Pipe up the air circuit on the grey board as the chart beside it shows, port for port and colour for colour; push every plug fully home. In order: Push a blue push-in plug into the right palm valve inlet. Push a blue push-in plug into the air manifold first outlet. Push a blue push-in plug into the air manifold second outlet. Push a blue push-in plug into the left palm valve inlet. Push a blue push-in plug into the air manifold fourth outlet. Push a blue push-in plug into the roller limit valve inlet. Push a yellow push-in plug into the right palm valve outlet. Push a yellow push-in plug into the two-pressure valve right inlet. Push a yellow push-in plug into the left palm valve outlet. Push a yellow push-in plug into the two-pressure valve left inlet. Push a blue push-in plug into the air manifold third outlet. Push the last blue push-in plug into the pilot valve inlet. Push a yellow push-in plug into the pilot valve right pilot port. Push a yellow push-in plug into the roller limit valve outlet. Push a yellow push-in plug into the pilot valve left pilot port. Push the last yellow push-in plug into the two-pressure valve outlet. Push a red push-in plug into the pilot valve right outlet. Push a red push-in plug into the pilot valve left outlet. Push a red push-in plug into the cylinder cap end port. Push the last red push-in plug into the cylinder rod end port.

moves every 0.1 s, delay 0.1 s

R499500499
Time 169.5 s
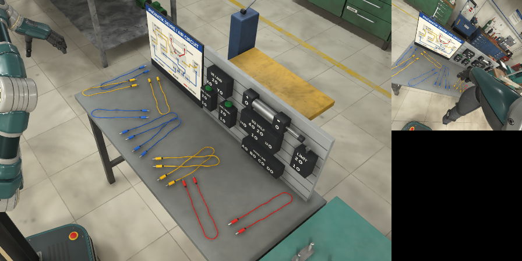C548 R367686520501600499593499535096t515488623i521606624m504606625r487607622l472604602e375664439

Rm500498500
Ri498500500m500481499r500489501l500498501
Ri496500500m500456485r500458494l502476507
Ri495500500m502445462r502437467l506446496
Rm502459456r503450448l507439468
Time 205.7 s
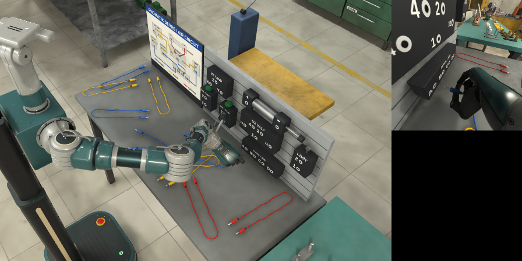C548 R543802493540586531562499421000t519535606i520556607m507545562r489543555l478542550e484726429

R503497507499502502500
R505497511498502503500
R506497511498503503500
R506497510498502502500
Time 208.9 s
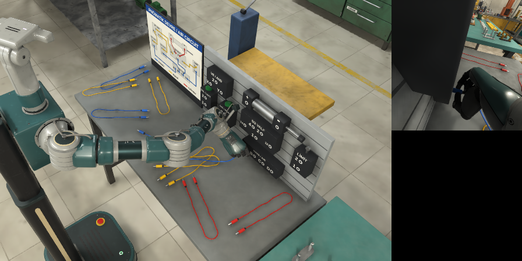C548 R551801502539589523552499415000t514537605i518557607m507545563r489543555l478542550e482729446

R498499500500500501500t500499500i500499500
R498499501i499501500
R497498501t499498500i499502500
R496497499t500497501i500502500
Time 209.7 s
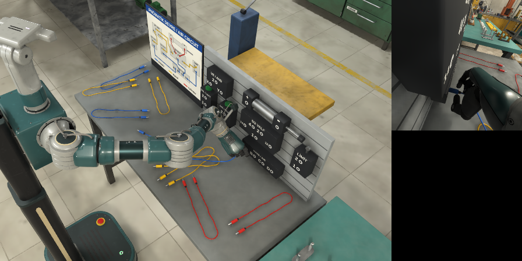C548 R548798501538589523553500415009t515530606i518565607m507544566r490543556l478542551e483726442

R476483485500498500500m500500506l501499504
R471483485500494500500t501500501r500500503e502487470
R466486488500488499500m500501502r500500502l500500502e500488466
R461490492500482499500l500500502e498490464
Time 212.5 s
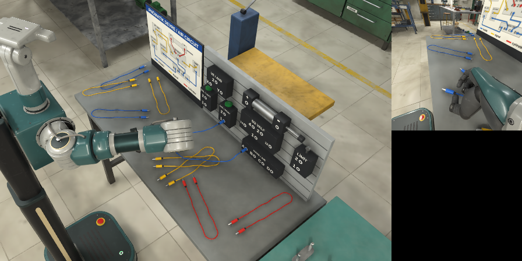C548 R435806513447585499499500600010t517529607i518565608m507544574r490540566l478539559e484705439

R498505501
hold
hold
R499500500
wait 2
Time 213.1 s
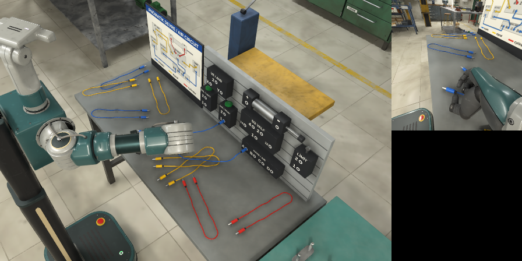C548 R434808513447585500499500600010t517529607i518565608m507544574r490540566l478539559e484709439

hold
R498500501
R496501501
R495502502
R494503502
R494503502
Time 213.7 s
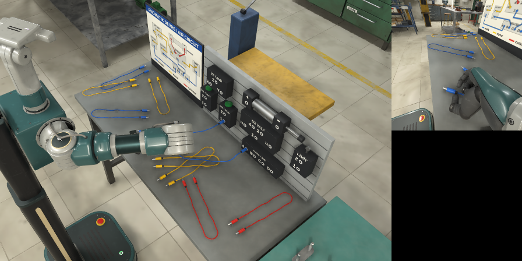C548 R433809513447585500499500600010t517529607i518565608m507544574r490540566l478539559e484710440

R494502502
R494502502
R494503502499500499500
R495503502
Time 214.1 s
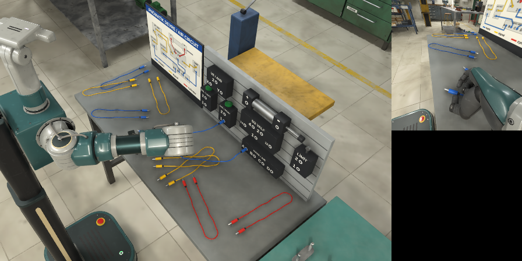C548 R431809514447585500499500600010t517529607i518565608m507544574r490540566l478539559e484712440

R495503502
R496504501
R498504501
R499505501
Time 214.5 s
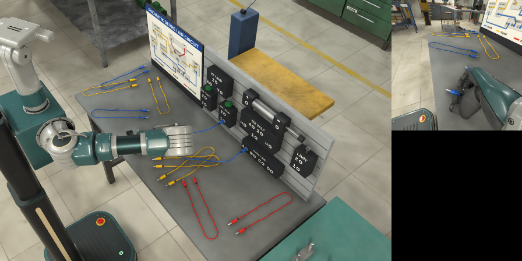C548 R430811515447585499499501600010t517529607i518565608m507544574r490540566l478539559e484714441

R499505500
R498506500
R499505500
R499505500
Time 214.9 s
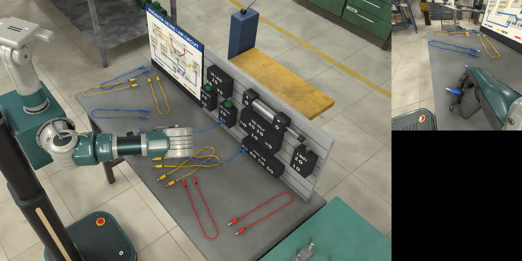C548 R430813515447585499499501600010t517529607i518565608m507544574r490540566l478539559e484716441

R499500500
Rt500499500
Ri499500500
hold
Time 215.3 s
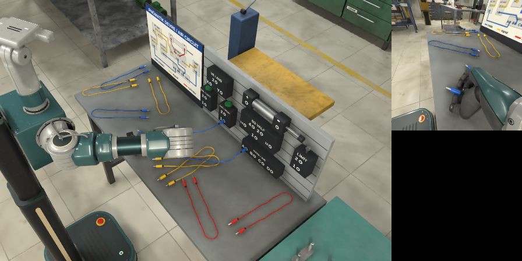C548 R430813515447585499499501600010t517529606i518565608m507544574r490540566l478539559e484716441

hold
Ri500500501
Rt500504500i500496500
Rt500505500
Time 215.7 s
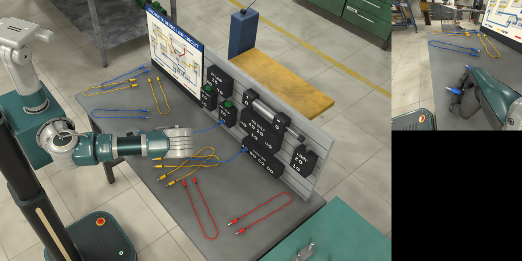C548 R430813515447585499499500600011t518528606i517565607m507544574r490540566l478539559e484716441

Ri501495500
Ri501496500
Ri501496500
R498501500t500502500i500496500
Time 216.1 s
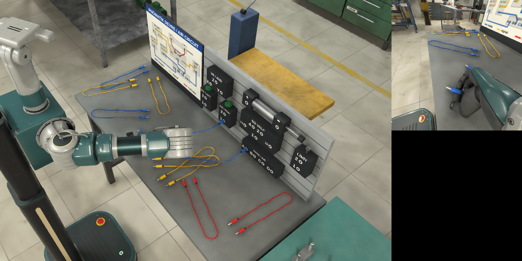C548 R430814515447585499499500600004t518533606i518560607m507544574r490540566l478539559e484716441

R498504500t500503500i500498500
R499505500t500500499
R499506499500500500500t500503498i501496498m500500498r500501498l501501499
Rt500506497i501493497m500500497r500500497l501501497
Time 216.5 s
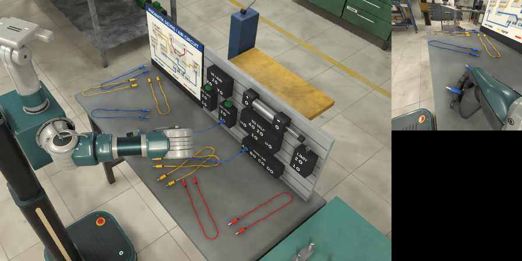C548 R430814515447585499499500600001t518534606i519558607m507544574r490540566l478539559e484716441

Rt500507497m500500497
Rm500500497r500500497l501500497
Ri501494498m500500497r500500497
Rt500510496i501491496m500500497l500500498
R499503499t501516492i503485492m500500497r500500497l500500498
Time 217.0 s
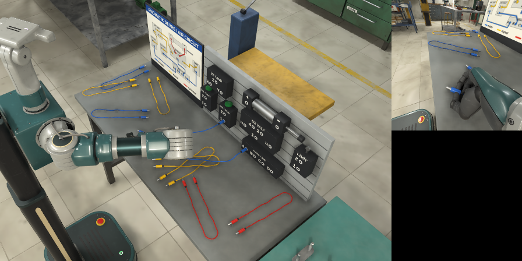C548 R430814515447585500499499600000t519535605i519556606m507544569r490540562l479540556e484717441

R499500499t502518490i504484490m500500497l500500498
R500493499499501500500i504483490m500500497r500501497l500501498
R503486498499503500500t502518490m500500497l500501498
R508479496498506500500t501515492i503485492r500501498l500501498
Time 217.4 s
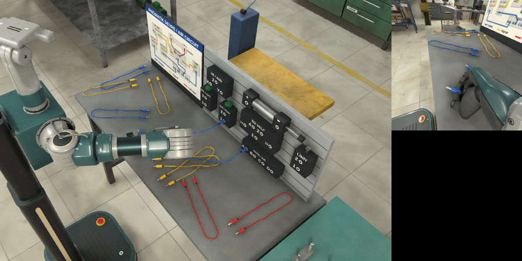C548 R430812515447585500500500600000t518536605i519556607m507544565r490541558l478540553e484714440

R517477493497511500500t501511494i502489494m500501498r500501498l500501498
R527478490496518500500t500508496i501492496m500501498
R537482486495524500500r500501499l500501499
R544486483495529501500t501509496i501491495r500502499
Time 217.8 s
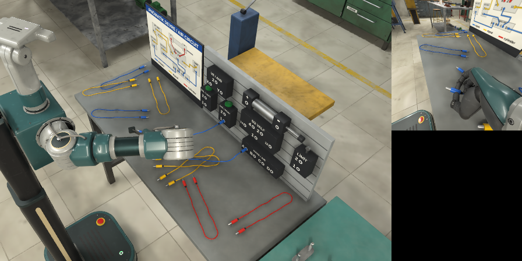C548 R437804512447585505516504599000t518535606i519556608m507545563r490541556l478542551e484708432

R548489481495532502500t501511494i502490494
R549491480494534502500t502512494e488514445
R548493481494534503500e486521449
R548496480495533503500t502513493i503488493
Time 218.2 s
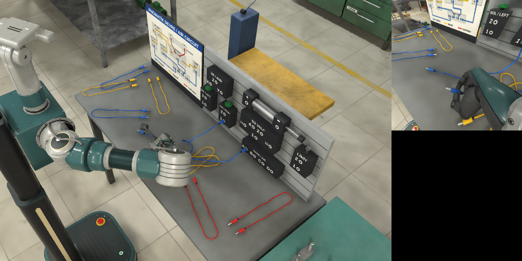C548 R458799505451585522557512581000t517535606i519556608m507545562r490543555l478542550e481709409

R550497480496533503500t502515491i503486491
R549499481497534504500t502513493i503488492
R548500481497534504500t502515491i503486491
R548500481497534504500t502517490i503485490
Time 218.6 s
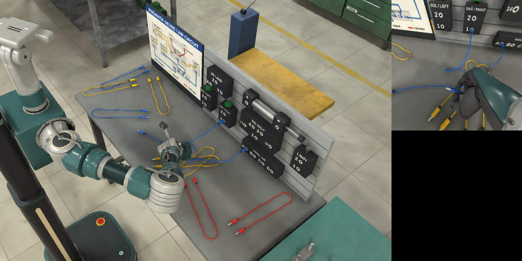C548 R479798498461583538587521544000t518535606i519556607m507545562r490543555l478542550e476715395

R549500481498533504500t503519488i504483488
R548500481499533504500t503519489
R548500481500534504500t502516491i503485490
R547499482501534505500t502515492i503486491
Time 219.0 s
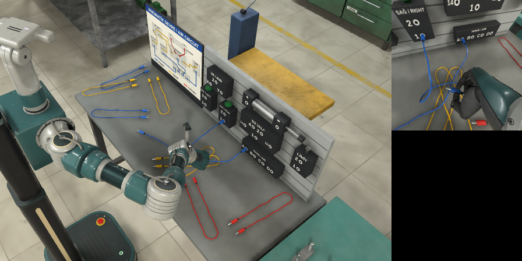C548 R501798490477582552596529498000t518536606i519556607m507545562r490543555l478542550e475717392

R547499482501533505500t502517490i503485490e505498509
R547500482501533504500t503518488i504483488e507498514
R546500485502532503500t503518489
R543501489502528503500
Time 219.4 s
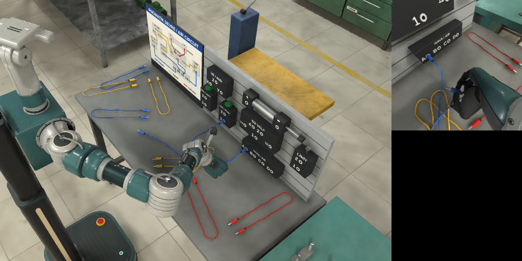C548 R522798483498580560581536454000t518536606i519556607m507545562r490543555l478542550e476717395

R540502494502523503500
R536504501502517502500
R530506506501512501500t502516491i504485490
R523505511
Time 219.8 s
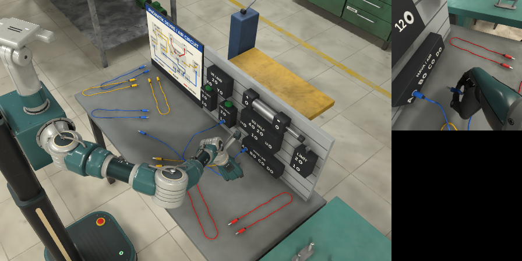C548 R543800480515578560558542430000t518536605i519556607m507545562r490543555l478542550e481719406

R516505511t501515492i503486491e506503522
R510503509t501510495i502490494
R505500505t501508496i502492495
R501500502
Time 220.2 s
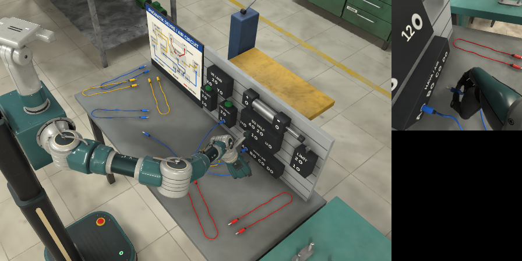C548 R549802484517578560556542429000t518536606i519556607m507545562r490543555l478542550e482720412

R499499500500501499500
hold
hold
R501498504499500501500
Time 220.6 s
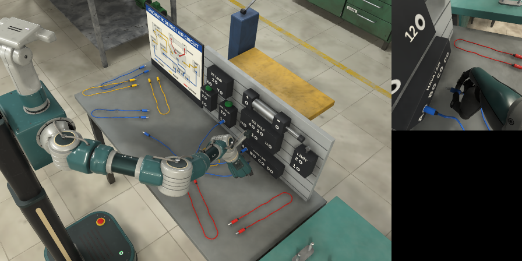C548 R550802485518578560555542428000t518535606i520556608m507545562r490543555l478542550e482720413

R504497508
R506496512499500502500
R507497511498500502500
R507497510
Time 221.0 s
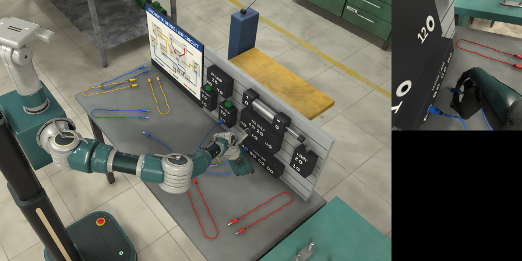C548 R552801488516579559554542428000t518535606i520556608m507545562r490543555l478542550e483721419

R505497507
R503498504500501500500
R501499503
hold
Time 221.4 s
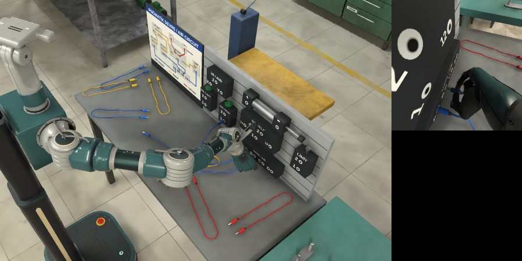C548 R555801490516580558554542427000t518535606i520556607m507545562r490543555l478542550e484721422

hold
R499499500
hold
Rt501509496i501491495m500500501l501500501
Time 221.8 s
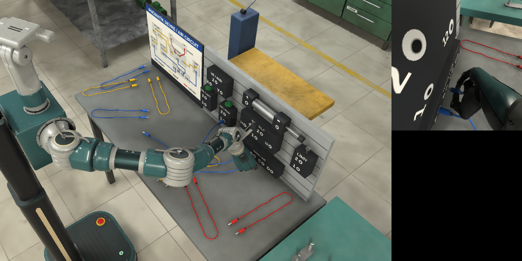C548 R555801491516580558554542427000t518535606i520556607m507545562r490543555l478542550e484721422

R500498501t502510495i501490494
R501497501
R501497502
Rt502513493i502488492
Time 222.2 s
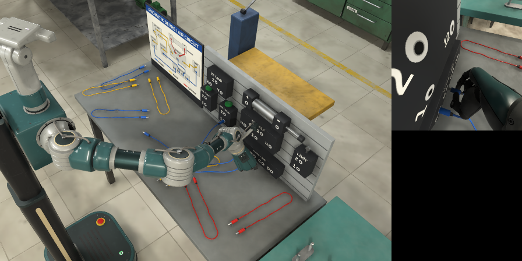C548 R555800491516580558554542427000t518535606i519556607m507545563r490543556l478542551e484721423

R501498502t502516492i503486491
R502498503500501500500t503518490i503483489
R502498505500503500500t503520488i503481487
R503498506501504499500t505522486i505480485
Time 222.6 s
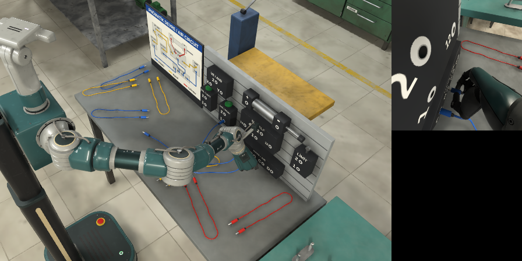C548 R556800491516580557553542426000t517536606i519556607m507545563r490543556l478542551e484722423

R504498506501504499500t504523485i505479484
R506498507501504499500
R507498508
R507498509
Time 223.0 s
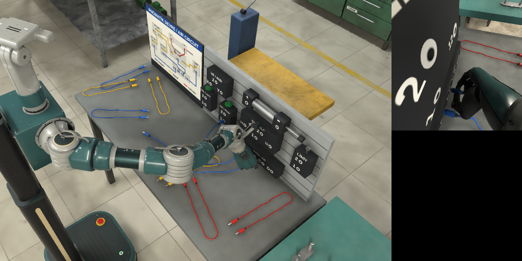C548 R557800492520580557549542424000t516536605i519556607m507545563r490543556l478542551e484722426

R507498508
R506497507
hold
hold
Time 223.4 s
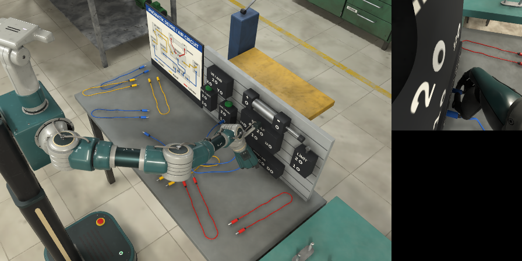C548 R558800493520580557548542423000t515537605i519556607m507545563r490543556l478542551e484723428

R505497507500500499500
hold
hold
R502498504t507522486i505478485
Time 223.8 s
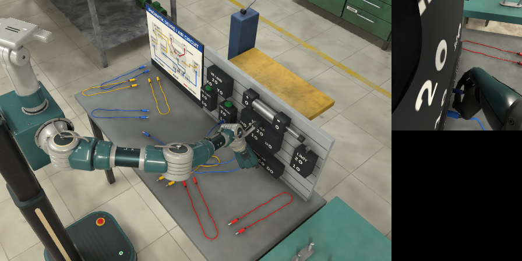C548 R558800493521580556548541423000t514537605i519556607m507545563r490543556l478542551e484723429

R499499501500500500500t506516491i504484490m500500502r500499502l500499501e500496499
R498499500t504504498i501498497m500499506r500497506l501497503
Rt503494501i499507500m500497509r500498508l501498507
R498498501t503492502i499509501m500499505r500499507l500499505
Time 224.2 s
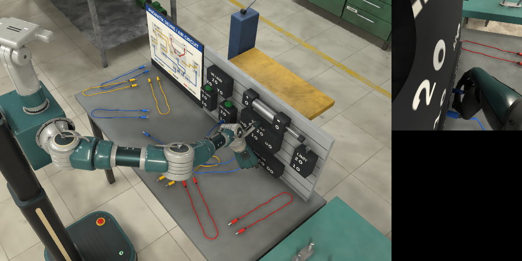C548 R558800493521580556548541423000t515536605i519557607m507544565r490542558l478541552e484722428

R497496499t502491503i498509502m500500502r500500505l500499503
R495494494t500496501i499504501m499501503r500500503l500500502
R493491490r500500503
R489488486t500501499i500499500l500500502
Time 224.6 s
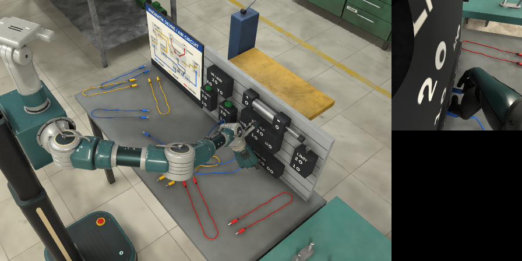C548 R558799493521580556548541423012t518528607i517566608m506543571r490541565l479539558e484721426

R485485482r500499500
R479483480499497500500r500500499
R473482482499493499500
R466483488498486498500e492489465
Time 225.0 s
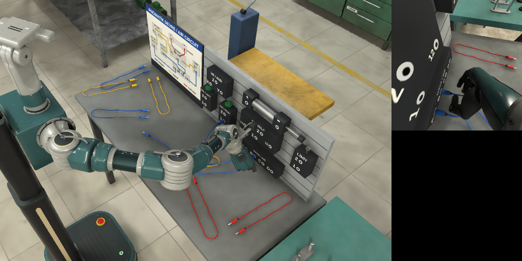C548 R552794485520580556549541423011t518529606i517566608m506543574r490540567l478539560e483717415

R461484495496480498500e490489470
R456486504495474497500e490492473
R453488512495469496500e491494478
R451491515495466495500
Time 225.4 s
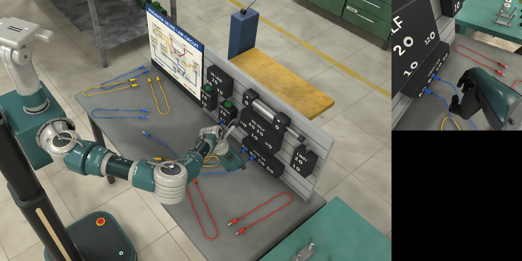C548 R536787482509583556569535437011t518529606i517566608m506543574r490540566l478539560e479713401

R451492517496465494500
R451494516497465494500
R451495516498465494500
R450496517499465494500
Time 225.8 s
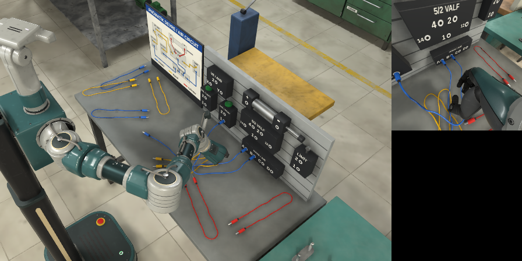C548 R512784489487587548596523483011t518529606i517566608m506543574r490540566l478539560e475712393

R449496517500465493500e495498491
R450496517501465493500e497496495
R450495517502465493500
R450495517502466494500
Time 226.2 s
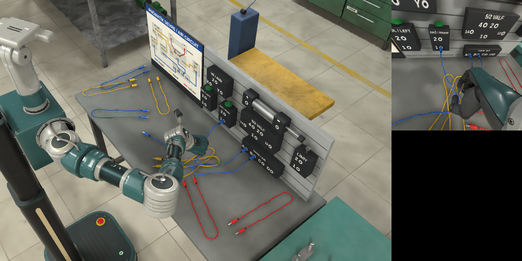C548 R494783495476589540595514526011t518529606i517566608m506543574r490540566l478539560e474712391

R451494516503467494500
R457494514504471495500
R465495512504476497500
R475497508503483498500
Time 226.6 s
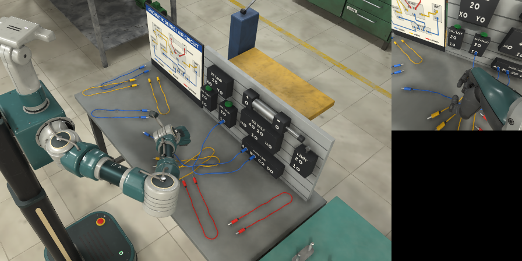C548 R474781501468590530574504567011t518529606i517566608m506543574r490540566l478539560e474711391

R484498505502489499500
R491499502
R496499501500498500500
Re500496501
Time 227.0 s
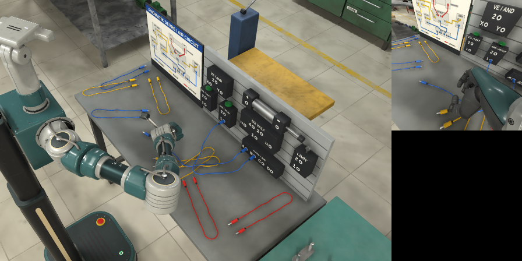C548 R466780503465590527561500579011t518529606i517566608m506543574r490540566l478539560e475711393

hold
hold
hold
B500501500
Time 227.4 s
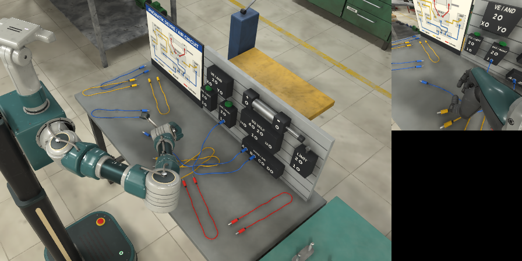C548 R466780503465590526560500580011t518529606i517566608m506543574r490540566l478539560e475710393

B501509500
B502523500
B503539500
B503551500
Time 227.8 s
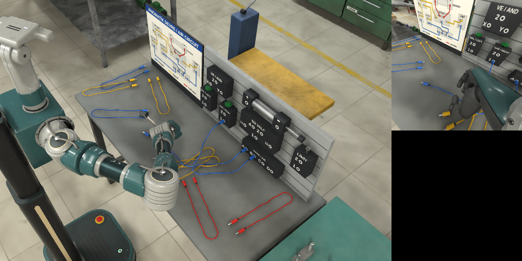C548 R462780510465590527560500580011t518529606i517566608m506543574r490540566l478539560e471709401

B504557500
B504556499
B504549499
R501500498 B502537500
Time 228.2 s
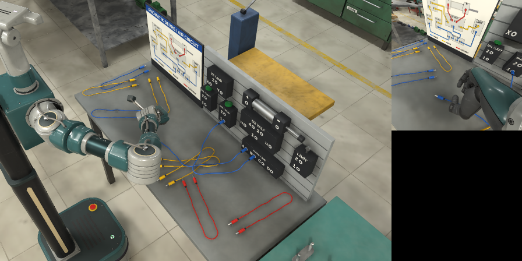C548 R450780528465590526560501580011t518529606i517566608m506543574r490540566l478539560e461709416

B501521500
hold
hold
hold
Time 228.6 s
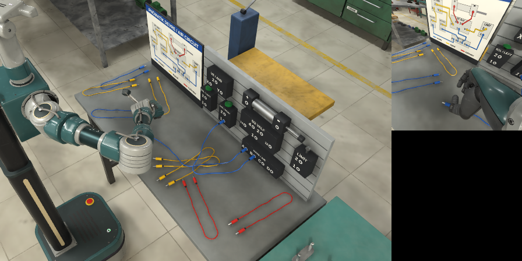C548 R445780534465590526561500580011t518529606i517566608m506543574r490540566l478539560e454710424

hold
hold
hold
hold
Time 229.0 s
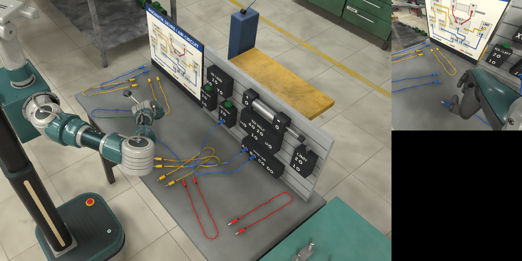C548 R446779534465590526560500580011t518529606i517566608m506543574r490540566l478539560e455709424

hold
R498505500
R497512499
R496523499
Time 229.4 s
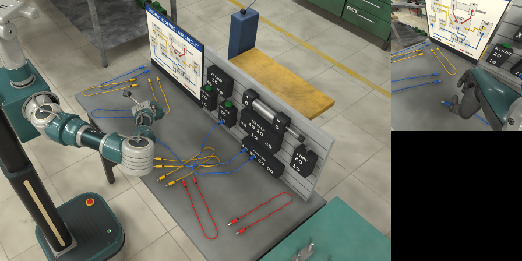C548 R446781534465590526560500580011t518529606i517566608m506543574r490540566l478539560e455710424

R496532498
R496541497
R496544498
R496540499
